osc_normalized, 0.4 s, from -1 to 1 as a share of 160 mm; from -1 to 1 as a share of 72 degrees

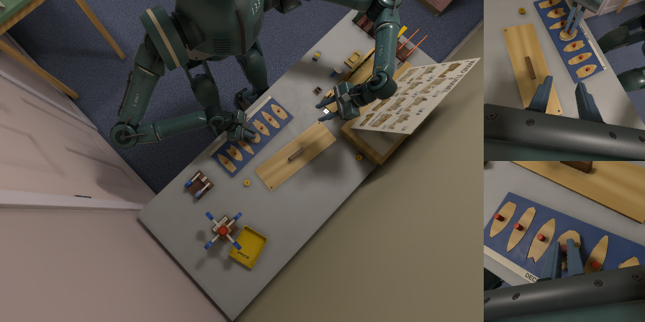R 363 -77 778, 40 51 -76, 79 -61 1, 10. L 451 138 932, -24 -59 -77, -93 37 0, 38. Base. Camera 614 -261 1827, -17 9 -98, 50 87 -1

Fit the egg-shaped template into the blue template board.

[-0.001, 0.000, -0.041, 0.000, 0.000, 0.000, 1.00, 0.000, 0.000, 0.000, 0.000, 0.000, 0.000, 0.32, 0.000, 0.000, 0.000]
